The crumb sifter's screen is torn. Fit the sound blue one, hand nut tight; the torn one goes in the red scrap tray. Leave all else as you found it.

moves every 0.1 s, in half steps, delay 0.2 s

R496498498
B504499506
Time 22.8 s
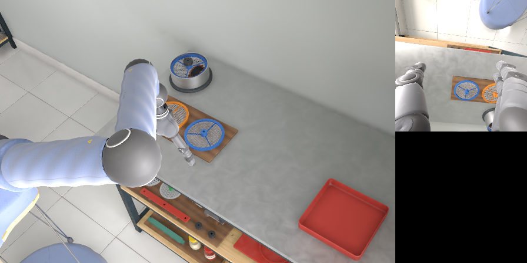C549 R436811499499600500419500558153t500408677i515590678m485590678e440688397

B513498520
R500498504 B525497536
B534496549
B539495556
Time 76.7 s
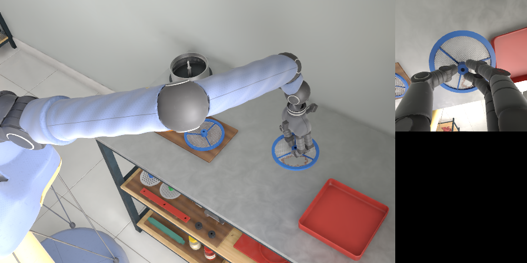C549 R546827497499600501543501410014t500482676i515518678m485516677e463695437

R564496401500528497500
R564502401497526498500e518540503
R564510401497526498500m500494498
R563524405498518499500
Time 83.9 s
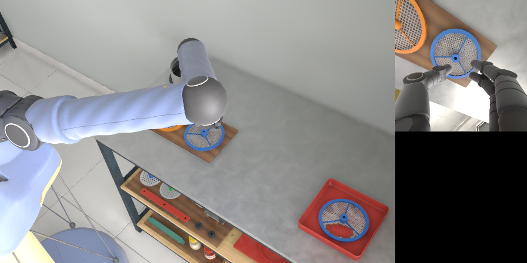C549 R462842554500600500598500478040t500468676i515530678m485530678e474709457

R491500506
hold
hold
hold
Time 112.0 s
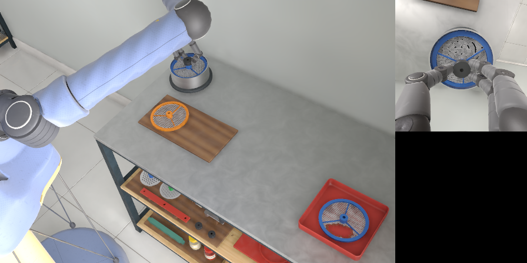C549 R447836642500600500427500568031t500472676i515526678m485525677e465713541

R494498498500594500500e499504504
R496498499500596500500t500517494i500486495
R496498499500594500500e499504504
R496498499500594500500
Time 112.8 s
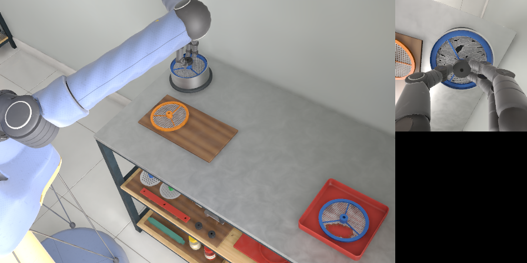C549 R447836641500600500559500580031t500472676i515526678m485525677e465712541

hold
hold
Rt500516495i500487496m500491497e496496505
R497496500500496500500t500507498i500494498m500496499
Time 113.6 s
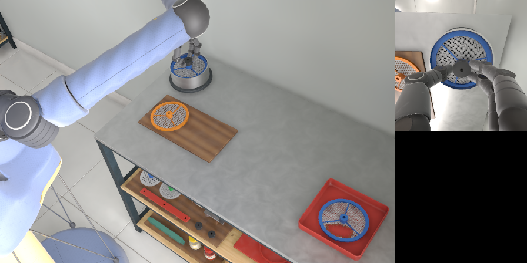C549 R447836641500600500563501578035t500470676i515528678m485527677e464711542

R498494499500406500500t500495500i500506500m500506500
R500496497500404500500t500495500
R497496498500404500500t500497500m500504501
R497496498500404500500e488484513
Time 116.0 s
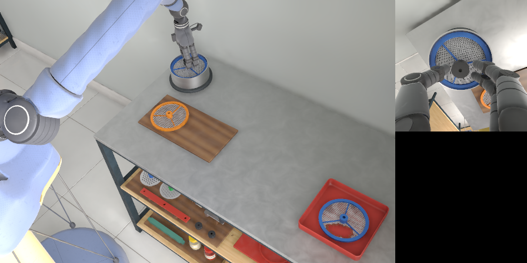C549 R447836641500600500561500421049t500464677i515534678m485534678e445682552

R498496499501408498500e504508505
R498498499501410498500e502508504
R497496498498410499500e501510506
R497496498498410499500e501508506
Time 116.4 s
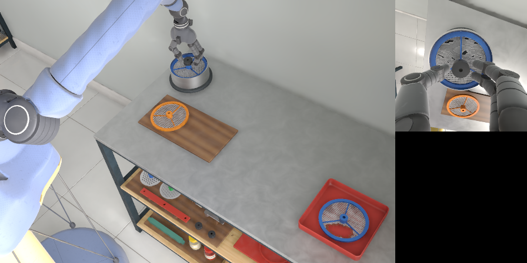C549 R447836642500600500598500479049t500464677i515534678m485534678e445682552

R498496499500412500500e502508504
R498496499500440500500
R498496499500478500500e504510505
R496496499
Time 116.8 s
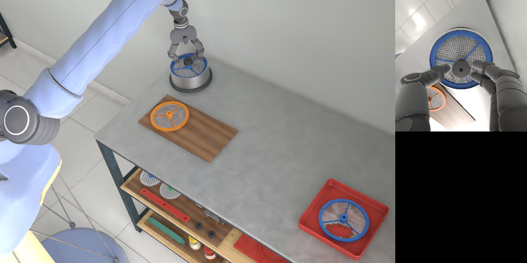C549 R447836641500600500595500532049t500464677i515534678m485534678e445682553

hold
hold
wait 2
R497496500
hold
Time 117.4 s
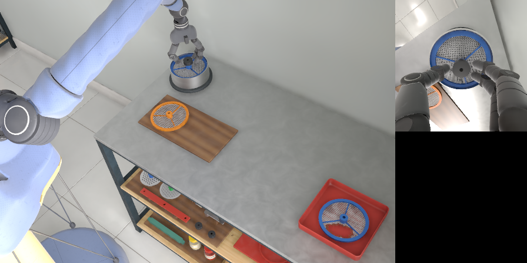C549 R447836642500600500595500532049t500464677i515534678m485534678e446682552

hold
Rt500503500i500498500m500497500
R497496500500502500500t500510500i500495500m500495500
Rt500506500m500495500
R498496499501504498500t500505500i500495500m500495500
R498496499501508498500t500499500i500495500m500495500
R498498499500516500500i500495500m500495500
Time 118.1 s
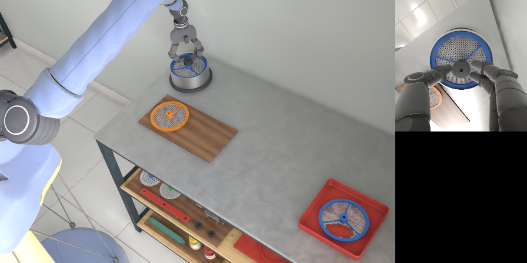C549 R447836642500600500595500531038t500469677i515530678m485530678e446683552

R497498500500548500500t500508498i500497499m500496499
R497498500500582500500t500517495i500492497m500491497e536546485
R497496498500598500500t500524491i500486495m500485494
R500496497500600500500t500520493i500488496m500486495e534546485
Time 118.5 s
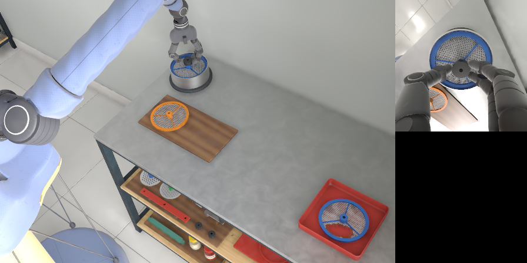C549 R447836642500600500600500494032t500471677i515525677m485526678e450687550

R498496499500598500500i500487496m500486495
R498496499500596500500m500486496
R497496498500596500500i500488497e520536493
R497496498500596500500t500519494
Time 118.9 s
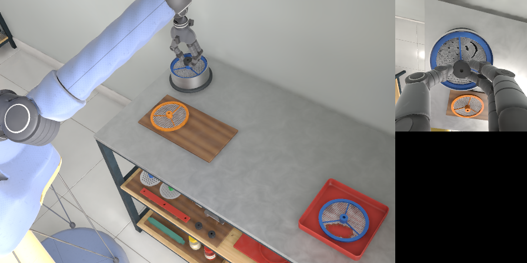C549 R447836642500600500574500433031t500472676i515525677m485525677e455694547

R497496498500596500500e519538494
R497496498500596500500t500518494i500489497m500487496
R497496498500594500500t500517495i500490497m500488496
R497496498500594500500t500516495e515534496
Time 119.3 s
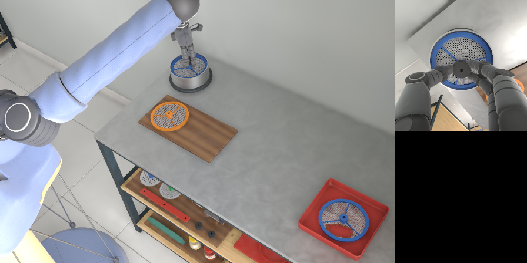C549 R447836642500600500509500400031t500472676i515525677m485525678e460701545

R496496499502596501500i500491497m500489497
R496496499502596501500t500515495
R496496499500594500500m500490497e510532500
R496496499500596500500i500492498
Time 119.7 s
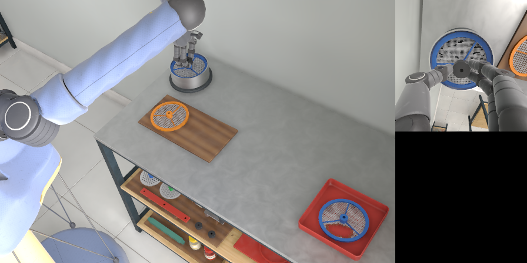C549 R447836642500600500439500421031t500472677i515525677m485525678e463707543

R496496499500596500500
R496498499500594500500
R494496501502592501500
R494496501502592501500e503514502
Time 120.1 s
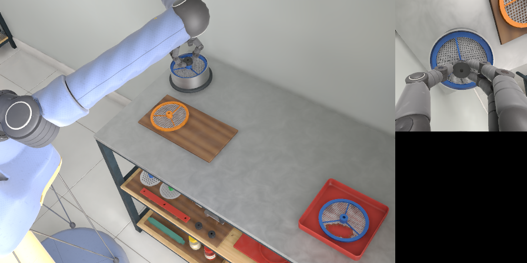C549 R447836642500600500402500483031t500472677i515525677m485525678e464711542

R494498501500590500500e498504506
R494496501500590500500
R496496502502590501500e499504504
R496498502502590501500
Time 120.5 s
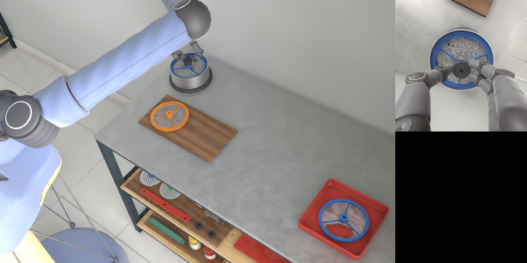C549 R447836641501600500414501551031t500471677i515525677m485525678e465713542

R496496502502590501500e498502506
R496496502502592501500
R496498502500592500500e498504506
R496496502500590500500
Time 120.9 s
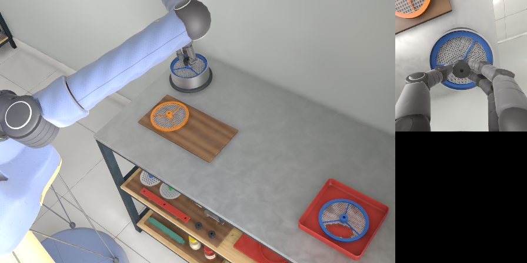C549 R447836641500600500477500597031t500472677i515525678m485525678e465713541

R496496502502592501500e499504504
R498498503502592501500
R499496502500588500500e498502506
R497496500500558500500
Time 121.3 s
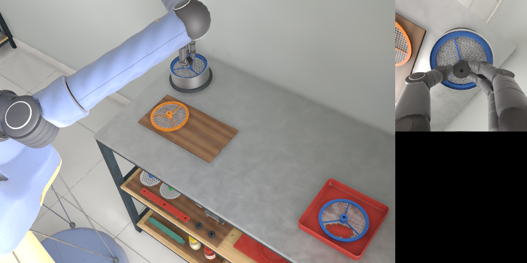C549 R447836641500600500538500592031t500472677i515525678m485525678e465713542

R497498500501522498500
hold
hold
Rt500512497i500493498m500491498e495494506
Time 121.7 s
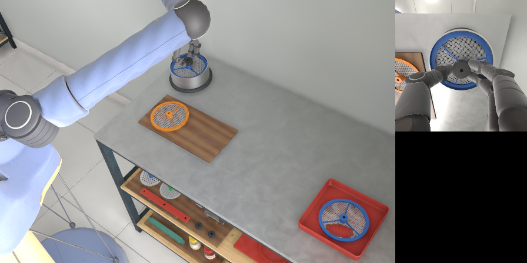C549 R447837642500600500568500573031t500472677i515525678m485525678e465712542

R499496502500496500500t500505499i500497499m500496499
R499496502500490500500t500499500i500501500m500501500
R497498500500480500500t500498500i500502500m500502500
R497498500500450500500t500498500i500503500m500503500
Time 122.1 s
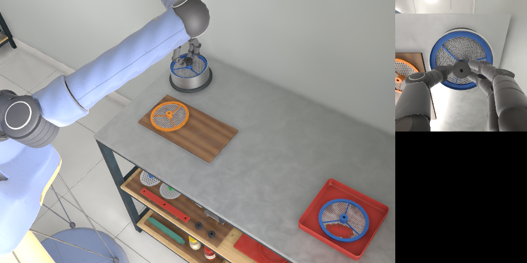C549 R447836642500600500567500575032t500471677i515525678m485526678e464711542

R498496499500420500500t500497500i500504500m500504500
R498494499501406498500t500494499i500507500m500507500
R497496498501404498500t500495499
R497496498500404500500t500498500i500504500
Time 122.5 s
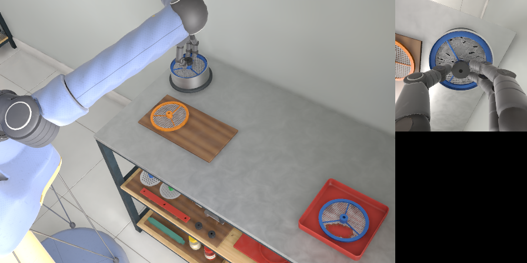C549 R447837642500600500518500598042t500466677i515530678m485531678e462706543

R498496499500404500500e489486512
R498496499500406500500
R498498499500406500500
R498496499501404498500
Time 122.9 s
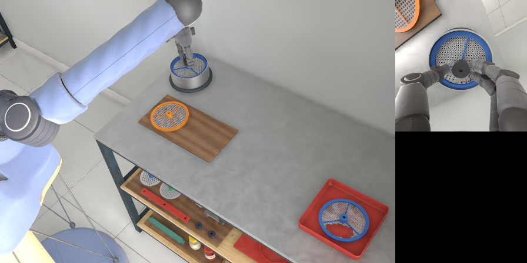C549 R447837642499600500447500585048t500464677i515534678m485534678e459700545

R497496498501406498500
R497496498501406498500e481478516
R498496499498402499500
R498496499498400499500e478480519
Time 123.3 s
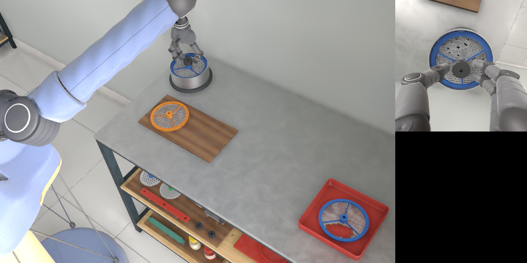C549 R447837642500600500403500526048t500464677i515534678m485534678e454693547

R498494499501402498500
R497496498501402498500
R497496498500404500500
R496496499500406500500
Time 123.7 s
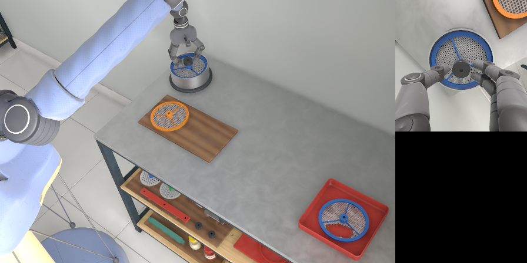C549 R447837642500600500408500460048t500464677i515534678m485535678e449686551

R498496499500408500500e489494512
R498496499500408500500e502506504
R500498497500410500500e505510504
R498496499501410498500e502508504
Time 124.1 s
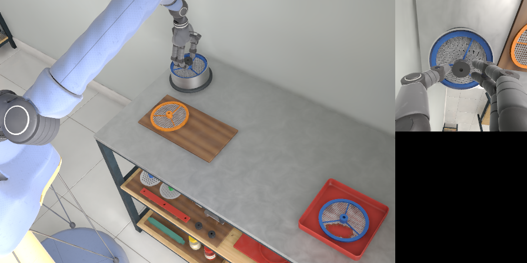C549 R447837642500600500467500406048t500464677i515534678m485535678e445683553

R496496499501410498500e502508504
R496496499500408500500e502508504
R497496498500408500500e502508504
R498498499500410500500e502508504
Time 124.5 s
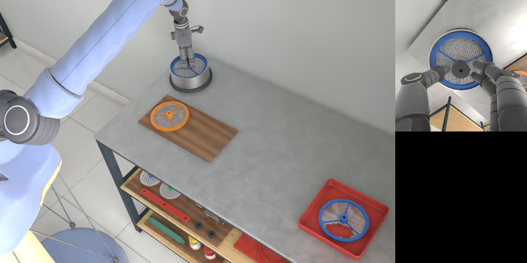C549 R447836642500600500528500404048t500464677i515534678m485535678e445683553

R498496499500410500500e504510505
R497496498501408498500e502508504
R497496498501408498500e502508504
R496496499500410500500e502510507
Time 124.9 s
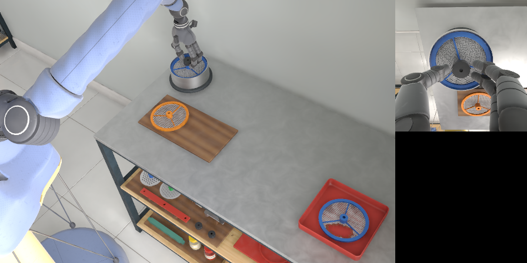C549 R447836642500600500584500445048t500464677i515534678m485535678e445683552

R497496500500410500500e502508507
R498498499500410500500e501508506
R498498499500438500500e501508506
R498496499501476498500
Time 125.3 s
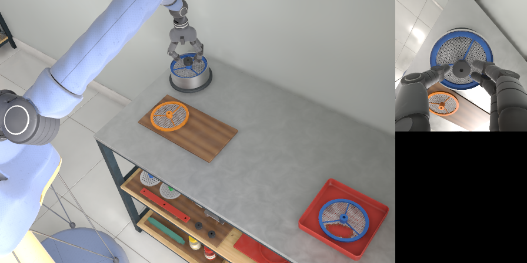C549 R447836642500600500599500513048t500464677i515534678m485535678e445683553

hold
R497496498500500500500
hold
Rt500502500i500499500m500498500
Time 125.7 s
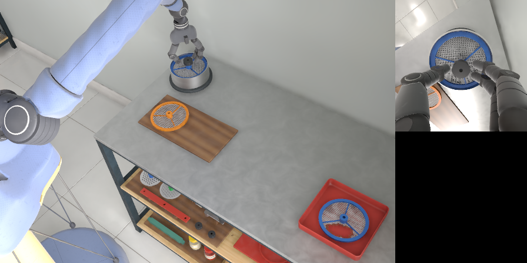C549 R447836642500600500595500532048t500464677i515534678m485534678e445682552

Rt500505500i500491500m500495500
R497498498500502500500t500505500i500495500m500495500
Rt500505500i500496500m500495500
R498496499500504500500t500505500i500496500m500495500
R498496499500506500500t500502500i500499500m500499500
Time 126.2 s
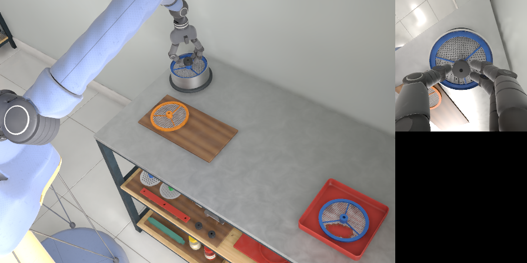C549 R447837642500600500595500532039t500468677i515528678m485530678e445682552

R498496499500510500500t500508497i500495498m500495498
R497496500500538500500t500517494i500489496m500489496e516524499
R497496500500576500500t500522491i500485495m500485495e534544488
R498496499500596500500i500485495e540552483
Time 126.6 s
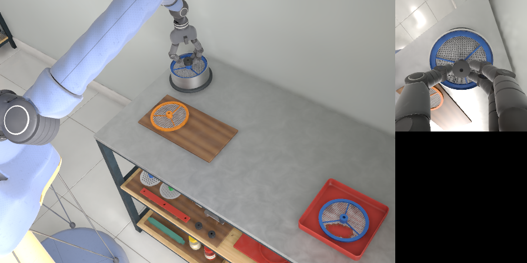C549 R447837642499600500597500523033t500471676i515526677m485526677e447684552

R500496500500600500500t500523492i500483495m500485496
R500496500500600500500e524540491
R498496499500598500500
R498496499500598500500t500522492i500485495e523540492
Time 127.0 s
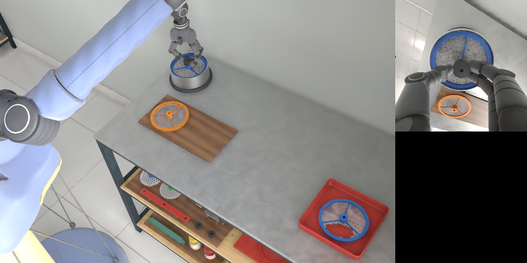C549 R447837642500600500589500454031t500472676i515525677m485525677e454693548

R498496499500596500500t500521493i500486496m500487496
R498496499500596500500
R498496499500594500500t500519493i500487496m500488496e516534495
R498496499500594500500t500518493m500489496
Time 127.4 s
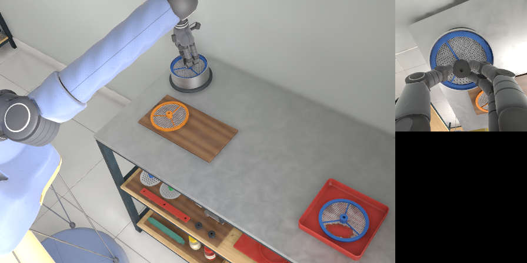C549 R447837642500600500524500403031t500472676i515525677m485525677e458699545

R500496497500596500500t500517494i500488497m500489497e516536495
R497496498500596500500m500490497
R497496498500596500500
R497496498500594500500e512532497
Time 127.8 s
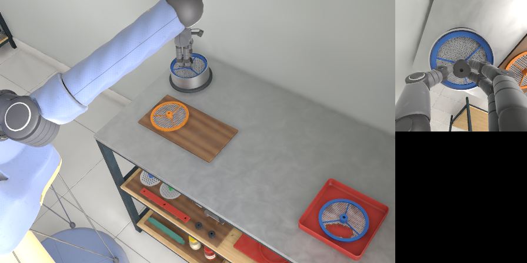C549 R447837642500600500460500408031t500472676i515525677m485525677e462705544

R497496498500594500500
R497496498500594500500
R497496498500592500500
R495496496500592500500
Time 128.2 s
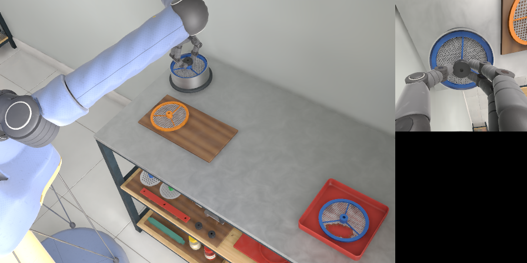C549 R447837642500600500406500467031t500472676i515525678m485525677e464710542

R494496498500592500500
R494498498500590500500e500506503
R494496498500590500500t500516495i500489497
R496496499500590500500e499504504
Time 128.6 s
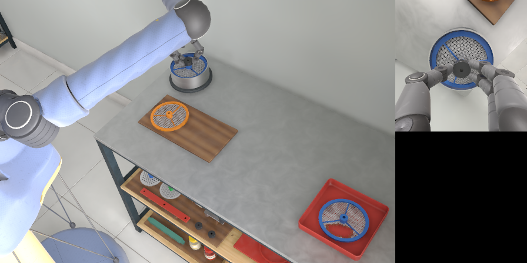C549 R447837642500600500404500529031t500472676i515525678m485525677e465712542

R496498499502590501500e499504504
R494498501500590500500
R496496499500592500500m500491497e498504506
R494496501500592500500
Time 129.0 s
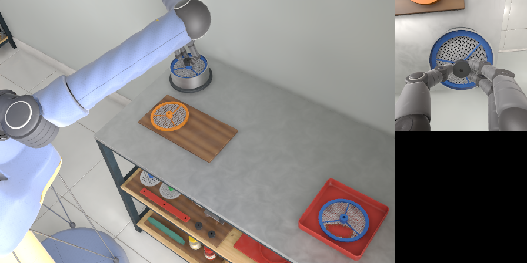C549 R447837641500600500454500589031t500472676i515525678m485525677e465713542

R494498501500590500500t500515495e499504504
R494496501502590501500e498502506
R494496501502592501500e499504504
R497498500500592500500e499504504
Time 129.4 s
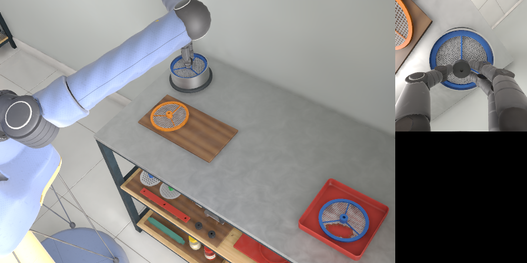C549 R447837641500600500523500597031t500472676i515525678m485525677e465712542

R497496500500574500500
R496496502500536500500
hold
hold
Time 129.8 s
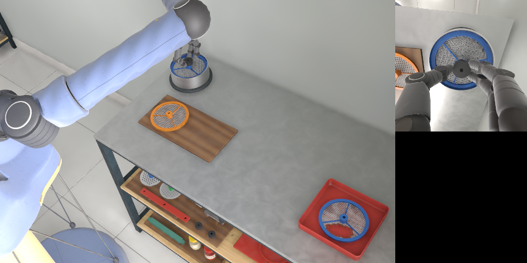C549 R447837641500600500567500574031t500472676i515525678m485525677e465713542

R498496499500500500500
hold
hold
hold
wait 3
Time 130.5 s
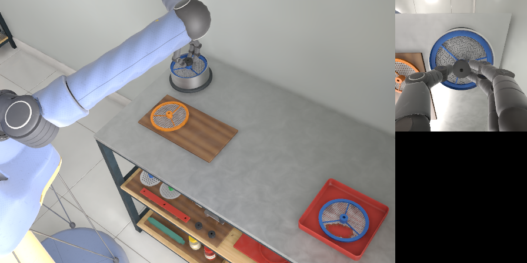C549 R447837641500600500568501573031t500472676i515525678m485525677e465713542

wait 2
Rt500508498i500494498m500495499e496496505
R497496500501496498500t500499500i500499500m500499500
R496498502501490498500t500499500i500502500m500502500e491486508
R497498500500482500500t500498500i500503500m500503500
R498496499500456500500t500497500i500504500m500504500
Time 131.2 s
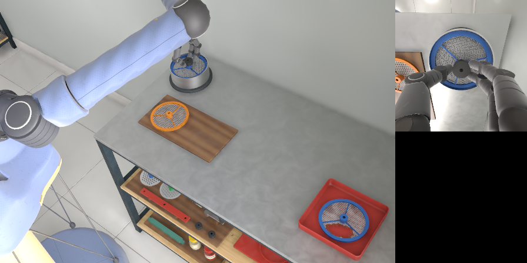C549 R447837642500600500564500577035t500469677i515527678m485526678e464710542

R498496499500430500500t500494500i500507500m500506500
R497496498500416500500m500506500e494492508
R497496498501410498500t500498500i500504500
R500498497501408498500
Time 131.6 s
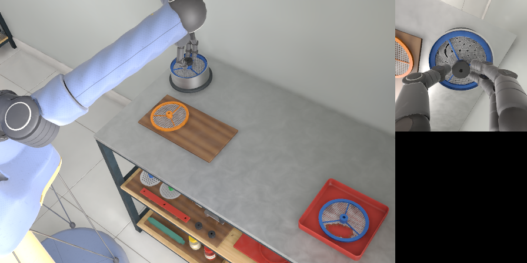C549 R447837642500600500523500597046t500464677i515533678m485532678e462706543

R497496500500406500500e488484513
R496494499498404499500
R497496498498402499500
R498496499501400498500e486482512
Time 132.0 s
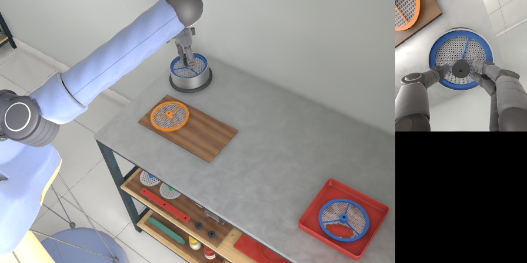C549 R447837642500600500452500588048t500464677i515534678m485534678e459701545

R498496499501402498500
R497496498500404500500
R497496498500402500500
R498496499500402500500
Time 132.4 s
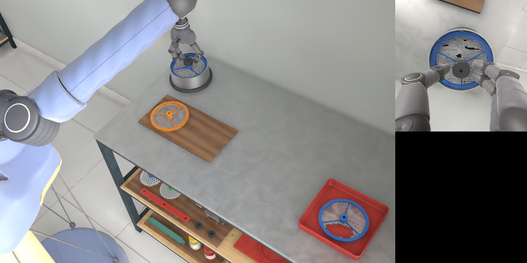C549 R447837642500600500402500520048t500464677i515534678m485534678e455694547

R497496500501402498500
R498496499501404498500e478478516
R497496498500404500500
R498496499500402500500
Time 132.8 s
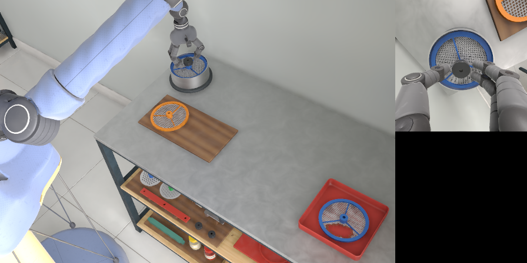C549 R447837642500600500410500456048t500464677i515534678m485534678e450687550

R498496499501404498500e482488517
R497496498501406498500e497502508
R498496496500406500500e502508504
R498496499500406500500e502508504
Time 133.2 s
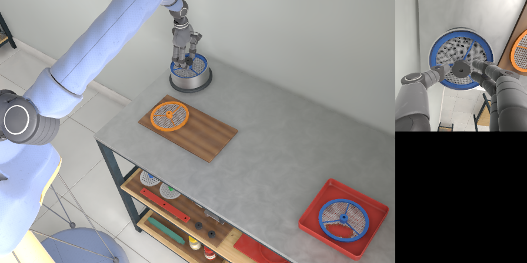C549 R447837642500600500465500406048t500464677i515534678m485534678e445683553

R498496499501406498500e502508504
R496496499501406498500e502508504
R496496499500408500500e502510507
R498496499500406500500e502510507
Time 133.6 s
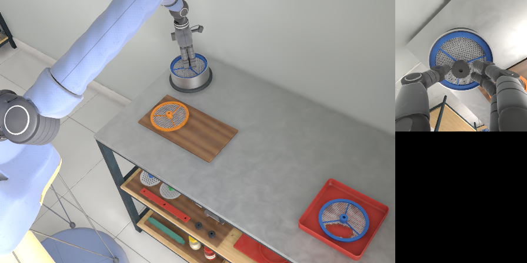C549 R447837642500600500536500407048t500464677i515534678m485534678e445683553

R498498499501406498500e502508504
R497498498501408498500e502508504
R497496498498408499500e501508506
R498496499498406499500e502510507
